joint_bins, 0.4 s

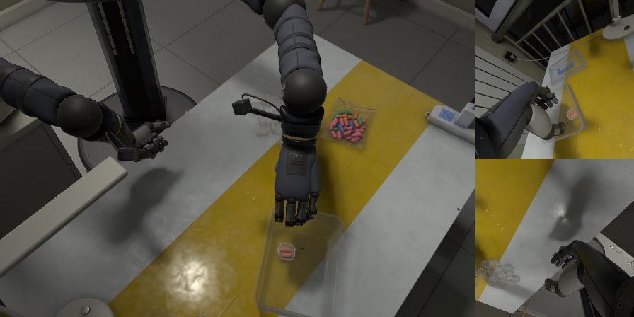R joints 75 -4 -85 57 -76 79 -75, 471 190 144, -63 68 -38, 24 -29 -93, 34, tips 15 23 124, 21 72 125, 4 72 125, -12 72 122, -27 74 109. L joints 53 49 -35 70 59 -67 -5, 666 431 169, 1 5 -100, -98 17 0, 43, tips 15 -18 125, 21 -76 125, 4 -76 125, -12 -76 121, -27 -78 109. Torso joints 619. Camera 997 315 829, -55 4 -83, 6 100 1

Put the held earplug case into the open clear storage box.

done
